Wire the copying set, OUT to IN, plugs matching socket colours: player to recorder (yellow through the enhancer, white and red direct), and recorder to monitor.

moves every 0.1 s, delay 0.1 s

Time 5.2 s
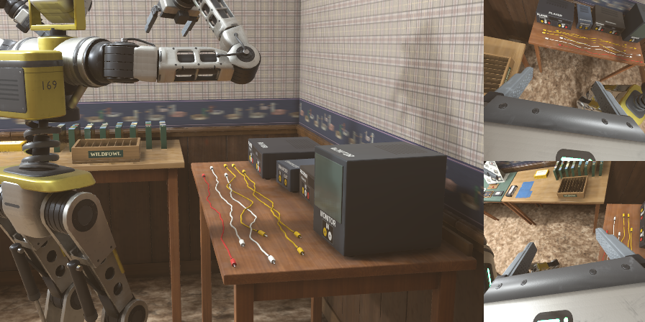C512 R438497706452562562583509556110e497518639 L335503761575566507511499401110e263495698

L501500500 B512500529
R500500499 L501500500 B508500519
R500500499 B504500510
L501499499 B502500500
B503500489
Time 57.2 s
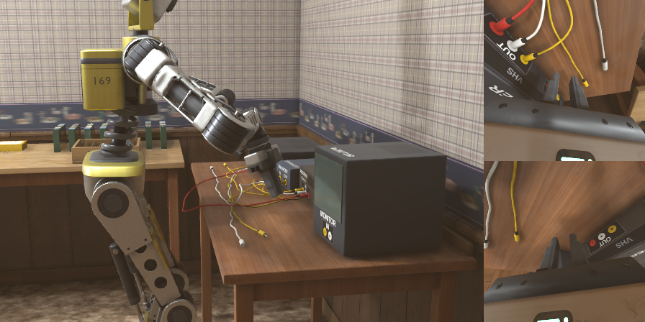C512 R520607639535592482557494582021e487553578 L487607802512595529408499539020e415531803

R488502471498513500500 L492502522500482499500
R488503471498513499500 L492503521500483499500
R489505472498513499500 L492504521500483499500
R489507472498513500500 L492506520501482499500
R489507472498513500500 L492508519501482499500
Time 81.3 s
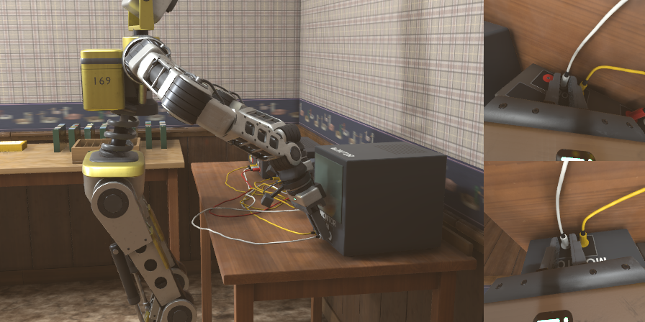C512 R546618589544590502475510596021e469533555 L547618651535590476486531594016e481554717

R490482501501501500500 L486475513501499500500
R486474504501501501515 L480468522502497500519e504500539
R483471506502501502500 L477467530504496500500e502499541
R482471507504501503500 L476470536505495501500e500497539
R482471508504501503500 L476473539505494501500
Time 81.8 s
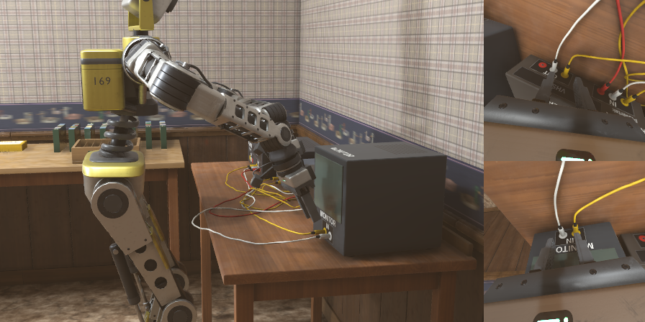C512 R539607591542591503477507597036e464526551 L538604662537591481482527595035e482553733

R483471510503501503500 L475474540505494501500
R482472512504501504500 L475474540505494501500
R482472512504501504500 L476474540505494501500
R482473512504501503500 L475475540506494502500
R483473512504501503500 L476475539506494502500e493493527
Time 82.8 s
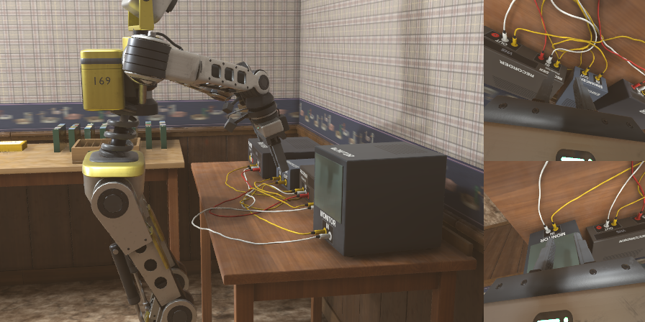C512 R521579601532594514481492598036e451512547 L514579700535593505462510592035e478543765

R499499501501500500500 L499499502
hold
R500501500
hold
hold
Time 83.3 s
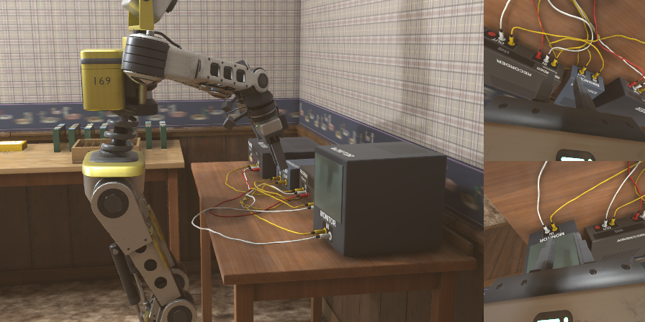C512 R521578602532594514481492598036e450511547 L513578701535594506461509592035e478541766

hold
hold
hold
hold
hold
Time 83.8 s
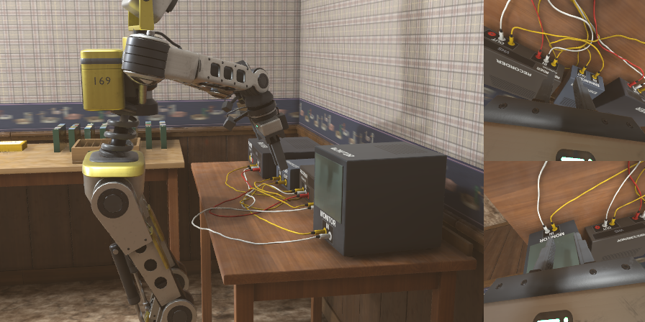C512 R521578602532594514481492598036e450511547 L513578701535594506461509592035e478541766

done
